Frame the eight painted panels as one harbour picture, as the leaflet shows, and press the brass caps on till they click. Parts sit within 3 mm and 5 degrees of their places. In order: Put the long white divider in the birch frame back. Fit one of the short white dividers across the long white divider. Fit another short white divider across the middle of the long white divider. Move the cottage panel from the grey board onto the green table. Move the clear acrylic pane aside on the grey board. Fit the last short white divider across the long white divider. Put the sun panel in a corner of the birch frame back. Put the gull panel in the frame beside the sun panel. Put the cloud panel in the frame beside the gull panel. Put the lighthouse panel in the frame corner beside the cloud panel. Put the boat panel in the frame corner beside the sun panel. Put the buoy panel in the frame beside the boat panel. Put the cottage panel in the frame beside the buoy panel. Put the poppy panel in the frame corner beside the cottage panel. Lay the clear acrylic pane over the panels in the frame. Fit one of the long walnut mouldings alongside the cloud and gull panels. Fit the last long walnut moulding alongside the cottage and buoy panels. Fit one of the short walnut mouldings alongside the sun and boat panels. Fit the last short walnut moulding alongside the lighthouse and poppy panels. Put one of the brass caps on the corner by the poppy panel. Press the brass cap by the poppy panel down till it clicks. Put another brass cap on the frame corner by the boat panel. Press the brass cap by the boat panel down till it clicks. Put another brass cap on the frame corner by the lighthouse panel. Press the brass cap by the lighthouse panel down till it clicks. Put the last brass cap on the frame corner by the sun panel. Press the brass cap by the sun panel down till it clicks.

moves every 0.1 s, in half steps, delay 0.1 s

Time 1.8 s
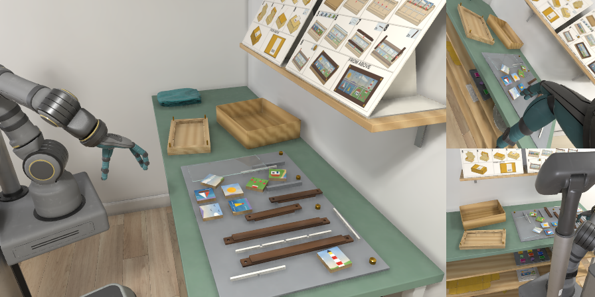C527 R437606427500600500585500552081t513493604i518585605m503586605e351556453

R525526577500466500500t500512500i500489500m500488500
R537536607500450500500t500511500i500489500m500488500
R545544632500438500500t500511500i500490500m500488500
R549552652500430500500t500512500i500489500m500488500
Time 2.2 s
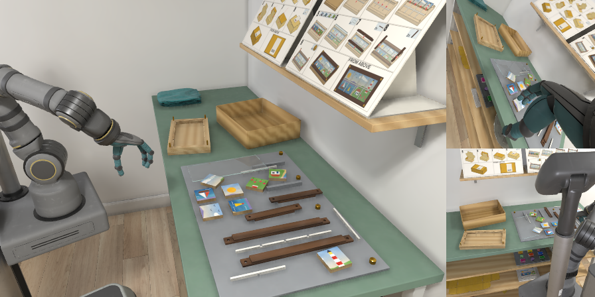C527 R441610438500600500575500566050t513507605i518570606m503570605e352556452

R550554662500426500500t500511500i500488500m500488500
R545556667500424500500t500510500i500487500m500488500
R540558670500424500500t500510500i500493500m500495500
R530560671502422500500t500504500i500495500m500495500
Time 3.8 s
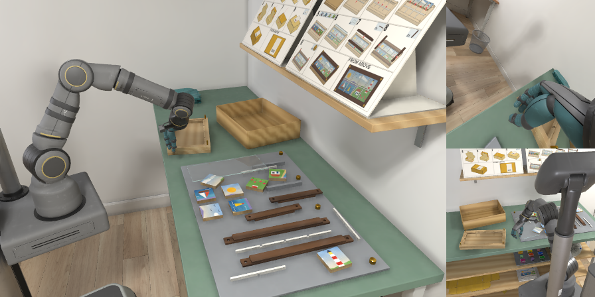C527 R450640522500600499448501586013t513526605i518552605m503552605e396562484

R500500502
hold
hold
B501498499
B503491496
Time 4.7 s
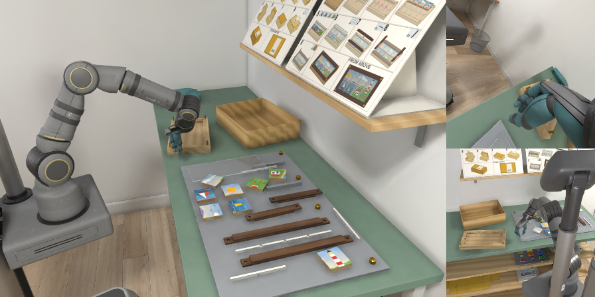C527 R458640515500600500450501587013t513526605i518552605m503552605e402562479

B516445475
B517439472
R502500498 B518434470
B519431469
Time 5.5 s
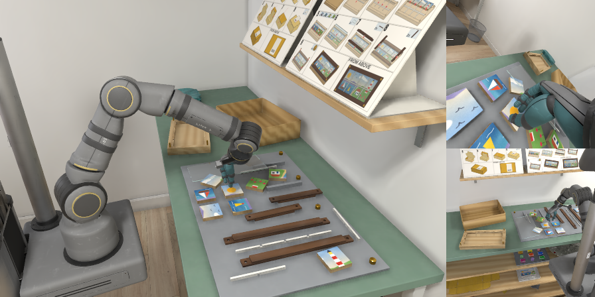C527 R503640459500600500464500593013t513526605i518552605m503552605e441562435

B517437471
B516443474
B515449477
B513457480
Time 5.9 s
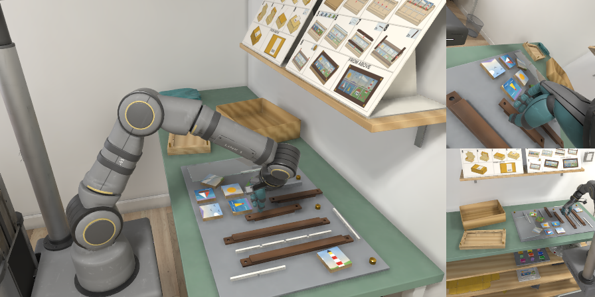C527 R521640429500600500472500596013t513526605i518552605m503552605e458562410

B510466485
B507476489
B504486494
hold
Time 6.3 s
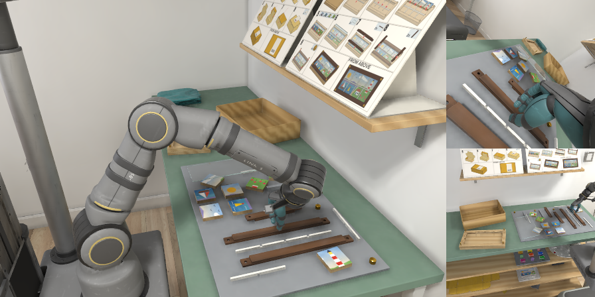C527 R530640413500600500476500597013t513526605i518552605m503552605e467562394

hold
hold
hold
hold
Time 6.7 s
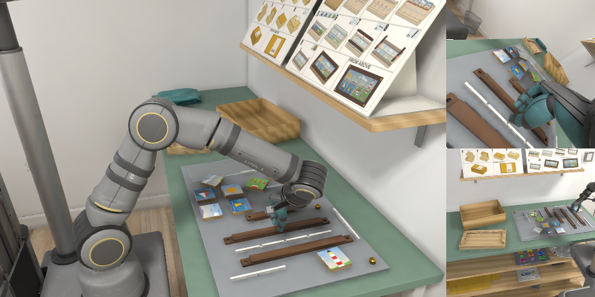C527 R530640413500600500476500597013t513526605i518552605m503552605e467562393

R500508500
R500518500
R498538500
R498550500
R498552500
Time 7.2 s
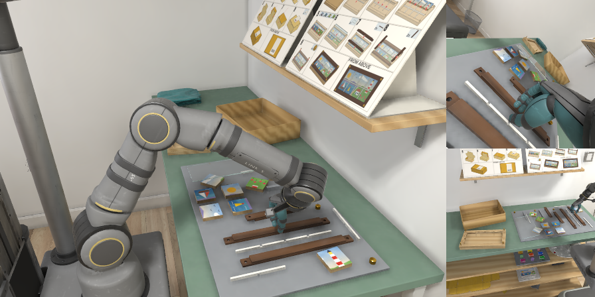C527 R530642413500600500476500597013t513526605i518552605m503552605e468563393

R498544498
R500528498
hold
R500506500
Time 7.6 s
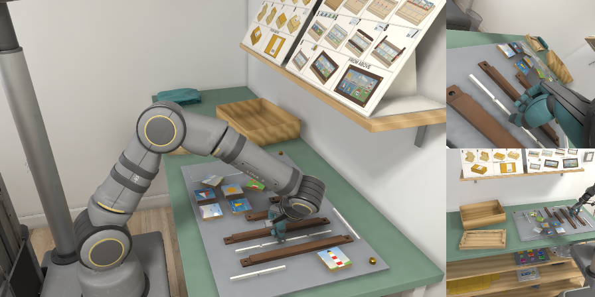C527 R529649413500600500476500597013t513526605i518552605m503552605e470564394

hold
hold
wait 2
R502502500500498500500
R502506500
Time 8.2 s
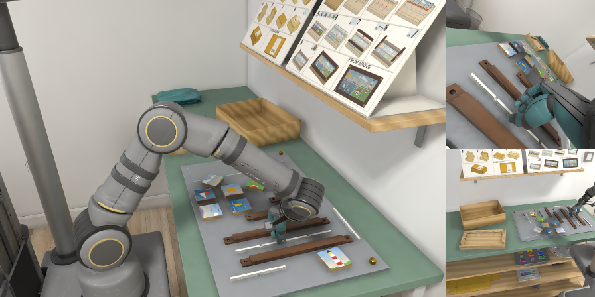C527 R529650413500600500476500597013t513526605i518552605m503552605e471565394

R502510500
R500512500
R500514500
R500514498
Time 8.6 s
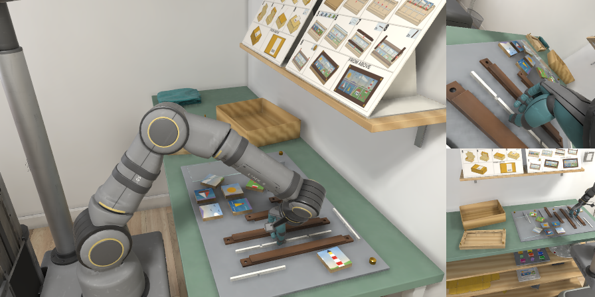C527 R529651414500600500475500597013t513526605i518552605m503552605e471565394

R500514498
R500512498
R500512500
R502512500
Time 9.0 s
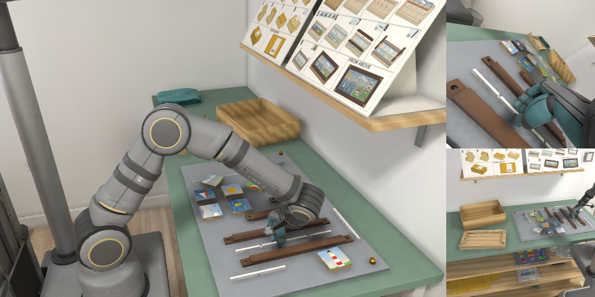C527 R529653413500600500475500597013t513526605i518552605m503552605e472566395

R500500500
hold
hold
hold
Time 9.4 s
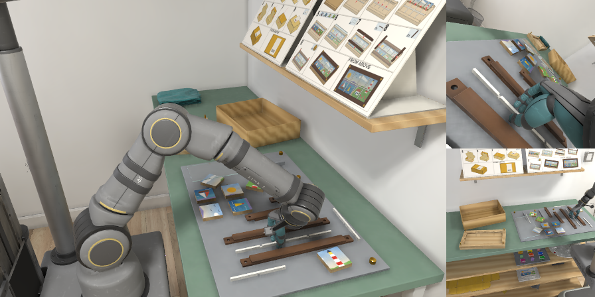C527 R529653414500600499475501597014t513526605i518552605m503552605e472566395

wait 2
Rt500501500
R502500498t500506500i500495500m500495500
hold
Rt500506500i500495500m500495500
Rt500506500i500495500m500495500
Rt500506500i500495500m500495500
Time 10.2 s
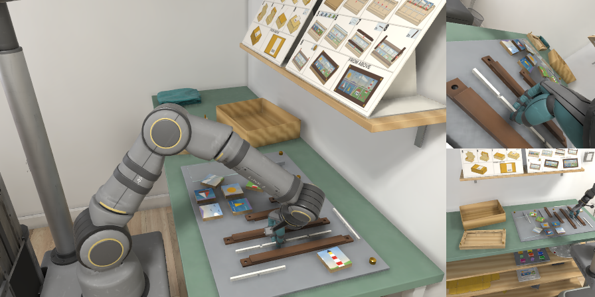C527 R529653413500600499475501597005t513530605i518548605m503548605e472566395

Rt500503499i500497500m500499500
Rt501508497i500497498m500499498
Rt501510496i499495497m500498498
hold
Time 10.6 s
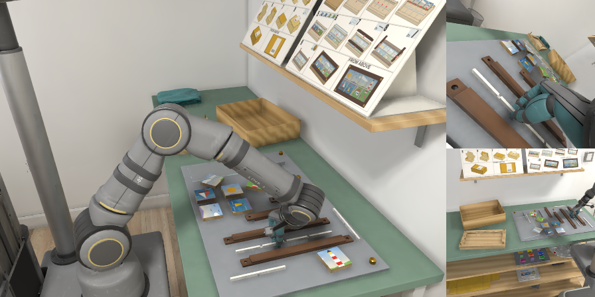C527 R529653413500600500475500597002t513531605i518546606m503546606e472566395

Rt501510497i499494498m500496499
hold
hold
R500500500
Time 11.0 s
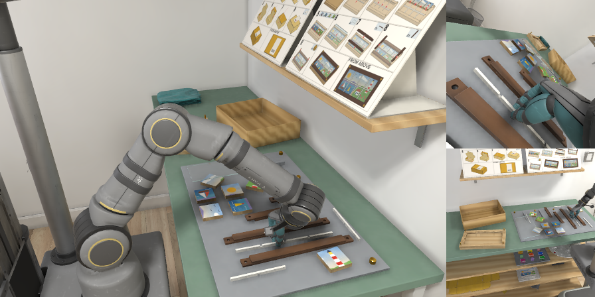C527 R529653413500600500475500597001t513533605i517546606m503546606e472566395

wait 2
R500492500
R500482500
R500458502
R499430504
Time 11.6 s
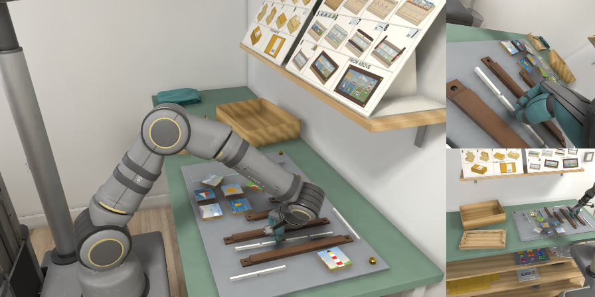C527 R529652413500600500475500597001t513532605i517546606m503546606e472566394

R490418526500510500500
R473424557502526500500
R456446597500544500500
R442468632500558498500
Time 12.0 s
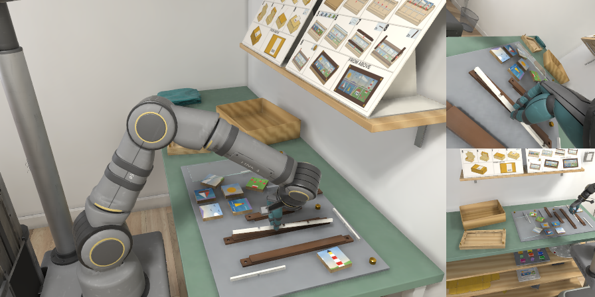C527 R528641418500600500481500598001t513532605i517546606m503546606e466562393

R431484654500566498500
R425494665500572498500
R422498668502574498500t500509497
R420498668502574498500
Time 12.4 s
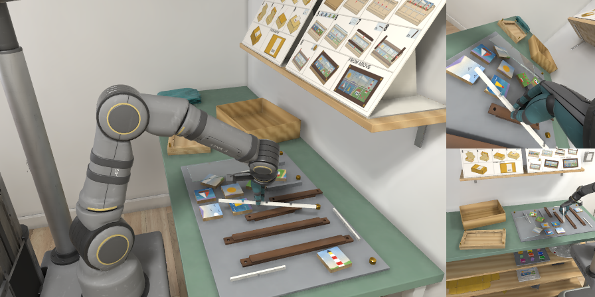C527 R518639440501600498514502599001t513532605i517546606m503546606e453556392

R422498662502572498500
R425496653502568498500
R428496644504566497500e463508555
R425496641506566497500
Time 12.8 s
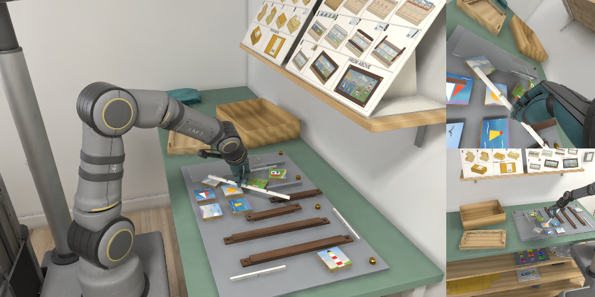C527 R507639464501600496549503587001t512532605i517546606m503546606e446555394

R425496641504566497500
R417494644503570495500
R413494651501574494500
R405492656503578493500
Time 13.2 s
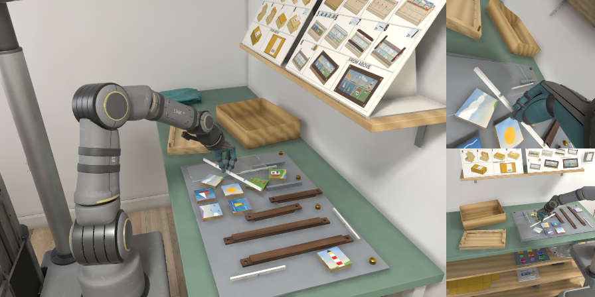C527 R496639485500600496575503566001t512532605i517546606m503546606e439558406

R401494657503578493500
R406496646503574495500
R413500629501566496500
R430502601502552498500
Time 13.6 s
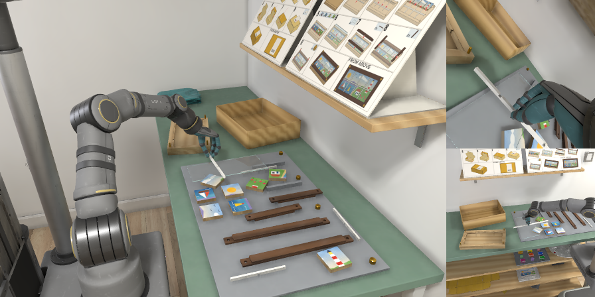C527 R483638508502600496595500532001t512532605i517546606m503546606e427571427

R450504572500536500500
R469502542502522500500
R483500521
hold
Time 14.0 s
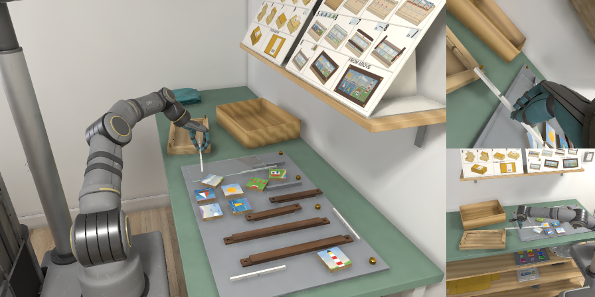C527 R475639519502600496599499513001t512532605i517546606m503546606e428587439

hold
hold
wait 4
R504498497t499509497m501496498
hold
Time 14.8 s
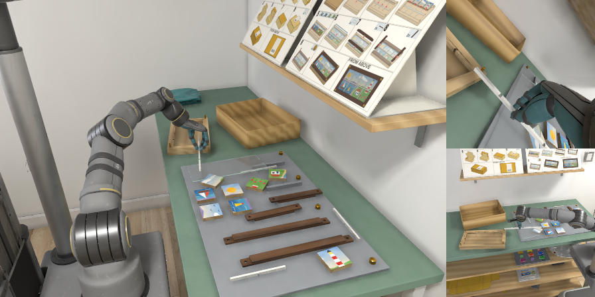C527 R475639520502600496599499512001t512532605i517546606m503546606e428589440

hold
hold
hold
R502498498 B500504500
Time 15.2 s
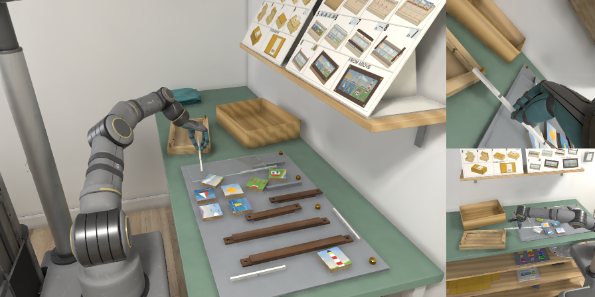C527 R475639520502600496599499512001t512532605i517546606m504546606e428589440

B500514500
B500527500
B500541500
Rt501509497 B500552500
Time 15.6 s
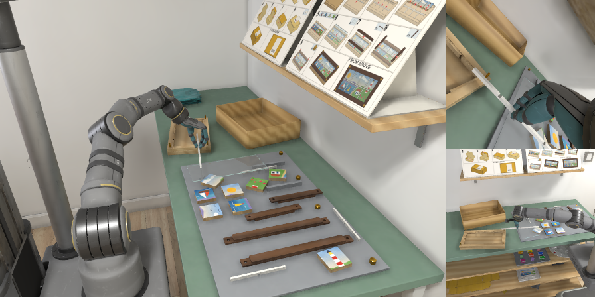C527 R473638526502600497599499512001t512532605i517546606m504546606e427589444

B500560500
B500565500
B500569500
B500569500
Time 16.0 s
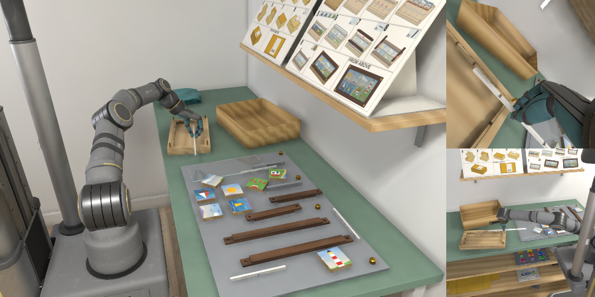C527 R468638550502600496599499512001t512532605i517546605m504546606e422589467

B501566500
B501560500
B500552500
B500542500
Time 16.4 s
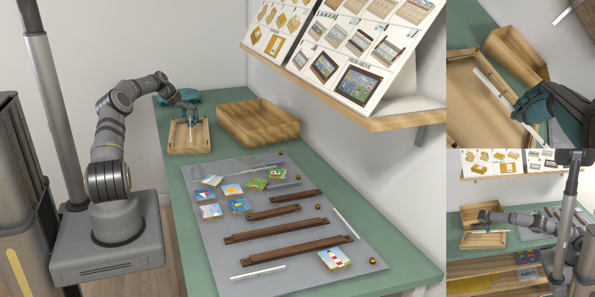C527 R462639576502600496599499512001t512532605i517546605m504546606e416589493

B500529500
B500516500
hold
hold
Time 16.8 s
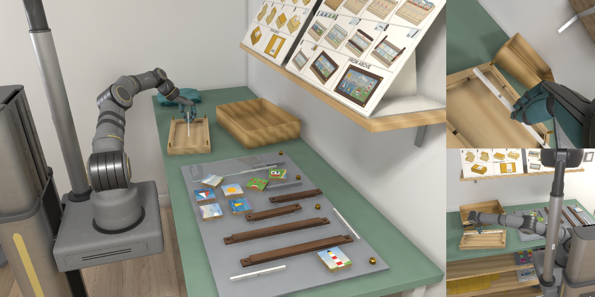C527 R459638586502600496599499512001t512532605i517546605m504546606e412589505

hold
hold
hold
hold
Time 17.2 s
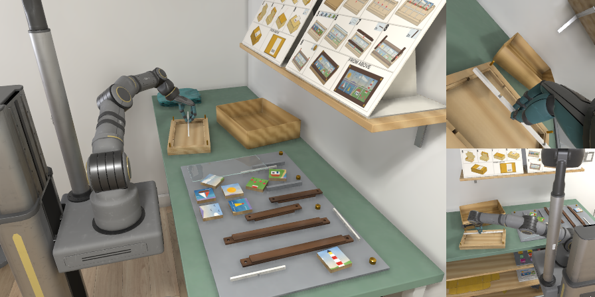C527 R459638586502600496599499512001t512532605i517546605m504546606e412589505

hold
R500506500
R500514500498502500500
R498528502498504500500
R496540503496504499500
R496540503
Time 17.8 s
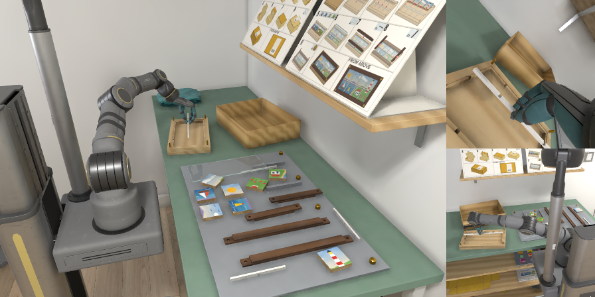C527 R459641586502600496599499511001t512532605i517546605m504546606e413590506

R498534500
R500522500500502500500
Rt502509497
hold
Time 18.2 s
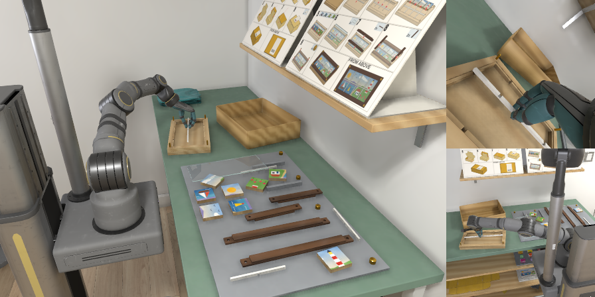C527 R458646586502600494600498510001t512532605i517546605m504546606e413593507

R502500498
hold
hold
R504502497500496500500
R504504497500494498500
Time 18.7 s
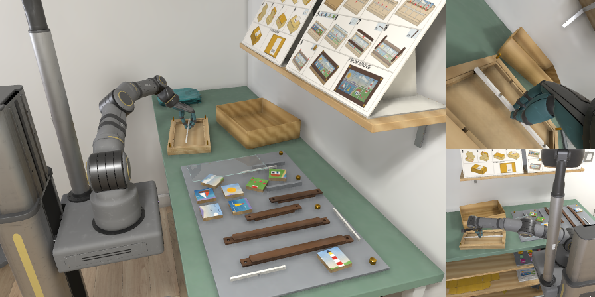C527 R458646586502600495600498509001t513532605i517546606m504545605e413594507

R504506497
R504504497
R504504497
R506502499
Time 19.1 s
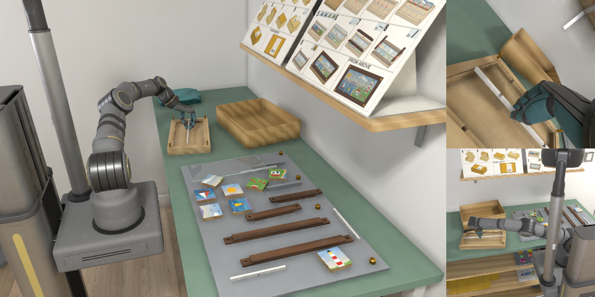C527 R459647586503600494599498512001t513532605i517546606m504545605e412593507

hold
R506500501
R506500501
R506500501
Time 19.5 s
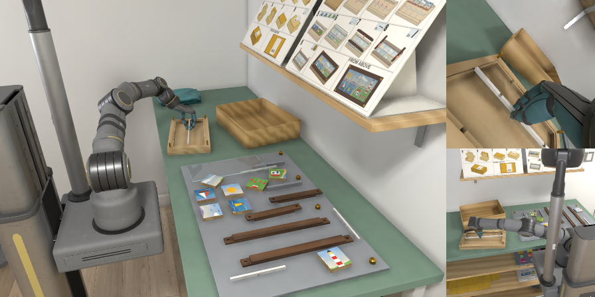C527 R459647586503600495599497512001t513532605i517546606m504545605e412593507

R506502501
hold
R502502502
R500502502504500501500
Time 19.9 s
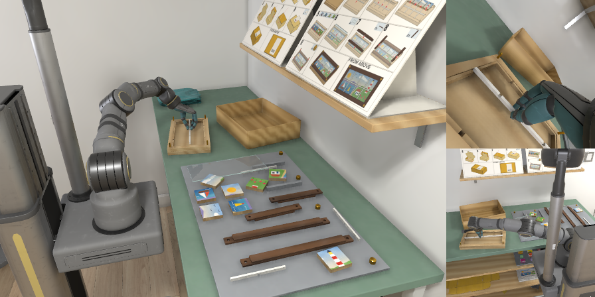C527 R460648587503600494599498512001t513532605i517546605m504545605e413594508

R500504500
R500504498506500501500
R500504498
R500504498504500499500
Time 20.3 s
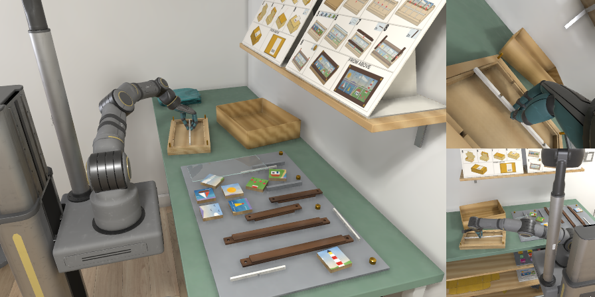C527 R460648587503600496599498512001t513532605i517545605m504545605e412593507

R499502496
R497502496
R497500496t500509497
R497500496
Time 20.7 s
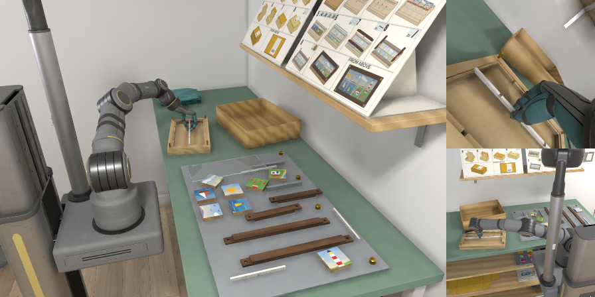C527 R460649587503600498599497512001t513532605i517546605m504545605e411593507

hold
hold
hold
hold
R502502498502500502500
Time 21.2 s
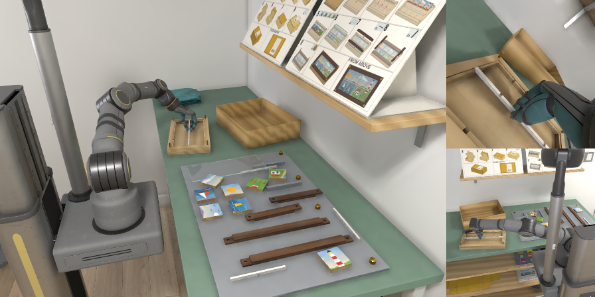C527 R459649587503600498599497512001t513532605i517546606m504545605e411592507

R502506498
R502510498
R500510498
R500510498502500500500
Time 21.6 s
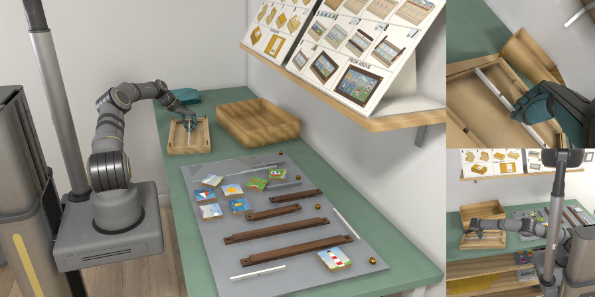C527 R459650587503600499599498512001t513532605i517546606m504545605e411592506

R500508498t500507498i500496498m500497498
Rt500502500i500498500m500499500
Rt500499500i500501500m500501500
Rt500499500m500501500
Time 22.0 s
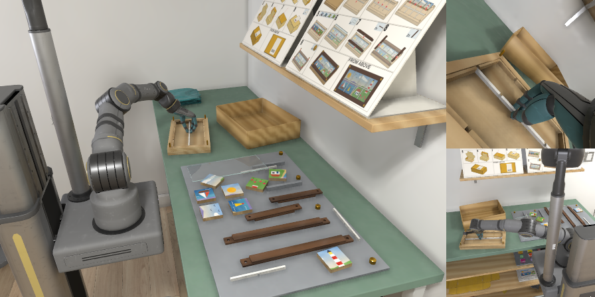C527 R459651586503600499599497512002t513532605i517546606m504546605e410592506

Rt500498500i500502500m500502500
Rt500497500i500502500m500502500
Rt500493500i500505500m500505500
Ri500504499
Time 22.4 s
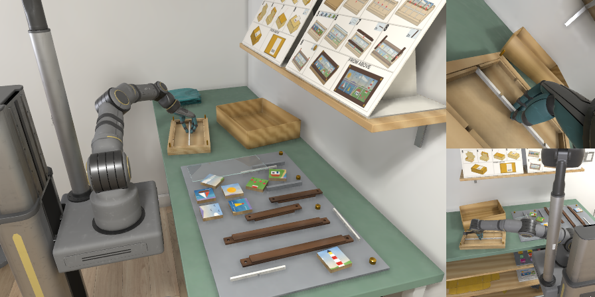C527 R459651586503600499599497512005t513531605i517549606m504548606e410592506

Rt500494500
Rt500495500i500501500
hold
hold
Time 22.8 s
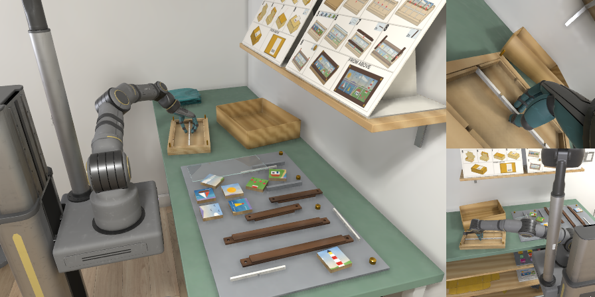C527 R459652586503600499599497512014t513525604i517552605m504552606e410592506

Rt500499500
hold
Rt501500500
Rt500501500
hold
R502498498
R502486498t501502500
R504470497t501500500i500501500m500501500
R507442493
R517422481t500499500
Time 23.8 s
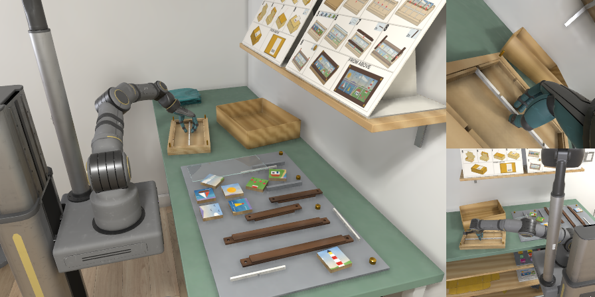C527 R459650586503600499599497512015t513526604i517553606m504553606e410592506

R544426448
R572444412500498502500
R598470377
R613486359500496502500
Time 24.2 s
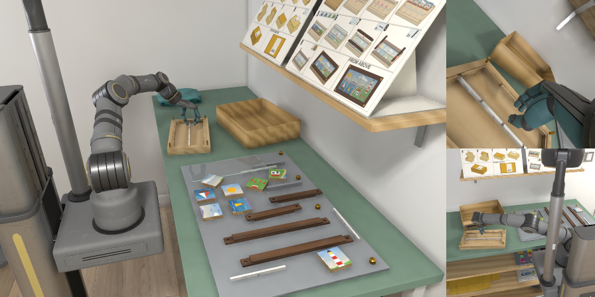C527 R464640581503600500599497512016t513525604i517553606m504553606e410583502

R620496347
R623500343
R625502340498498500500
R625502340498498500500
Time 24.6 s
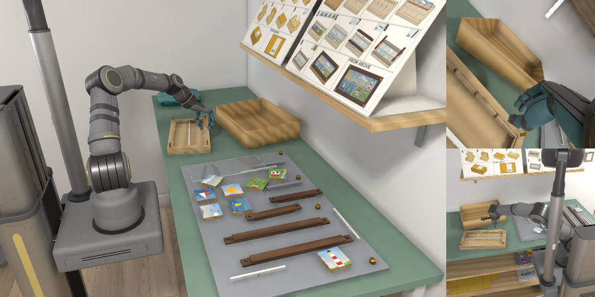C527 R480638560502600500599498514016t513525604i517553606m504554606e413570490

R625502342498496502500e546456439
R625502342e551462440
R625500344
R623500343500498500500
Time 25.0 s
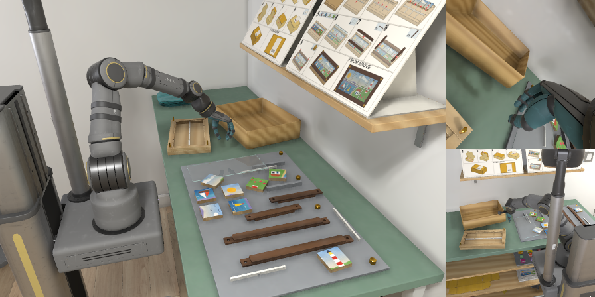C527 R499638537501600500599499515016t513525604i517553606m504554606e419562481

R625500342500498500500
R625500342
R625498344500498500500
R625498344500498500500
